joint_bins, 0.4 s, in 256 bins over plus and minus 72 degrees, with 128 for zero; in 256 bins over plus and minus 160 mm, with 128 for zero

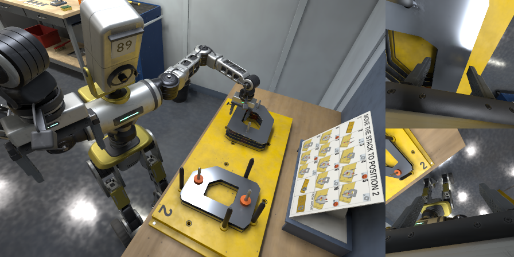R joints -13 146 51 81 146 -114 37, 332 -229 466, 0 0 -100, 0 -100 0, 110. L joints 78 111 -84 107 -87 89 -71, 230 540 75, -10 -2 -99, -92 -37 10, 72. Torso joints 422. Base. Camera 675 -241 814, -50 50 -70, 68 73 4

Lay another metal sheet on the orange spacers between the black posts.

128 128 128 128 128 128 128 255 128 128 128 128 128 128 128 92 128 128 128 128
